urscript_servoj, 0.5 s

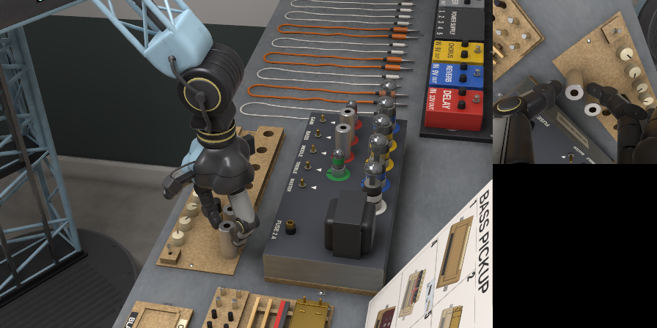R joints 12 55 26 95 -35 38 -142, 763 76 54, 0 0 -100, -100 9 0, 34, tips 0 -30 176, 30 125 157, 0 28 178, -30 122 160. Torso joints 667. Camera 1507 -495 867, -62 52 -59, 68 73 -7
servoj([0.2110, 0.9580, 0.4536, 1.6596, -0.6162, 0.6710, -2.4812])
rq_move(198)
set_thumb([0.000, -0.030, 0.176])
set_index([0.030, 0.125, 0.157])
set_middle([0.000, 0.028, 0.178])
set_ring([-0.030, 0.122, 0.160])
set_torso([0.667])

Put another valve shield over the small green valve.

servoj([0.2071, 0.9586, 0.4467, 1.6586, -0.6092, 0.6664, -2.4879])
rq_move(239)
set_thumb([0.000, -0.022, 0.176])
set_middle([0.000, 0.019, 0.178])
set_ring([-0.030, 0.124, 0.157])
set_torso([0.665])
